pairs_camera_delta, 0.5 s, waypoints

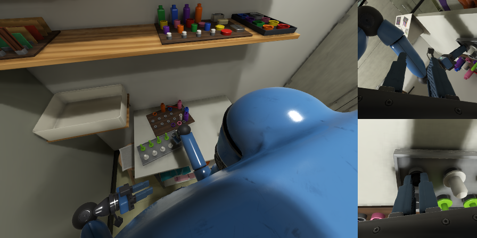R -7 165 882, -17 44 88, -75 52 -41, 12. L -139 310 540, 83 -12 55, -56 -22 80, 36. Base. Head -38 52. Camera 1638, 0 -61 -79

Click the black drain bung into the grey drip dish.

R: position x=-1 y=-2 z=-1 rotation rx=+0.4 ry=-0.3 rz=+0.2 grip=+12 | L: position x=+0 y=+0 z=+1 | base forward=+0 left=+0 turn_left=+0.0
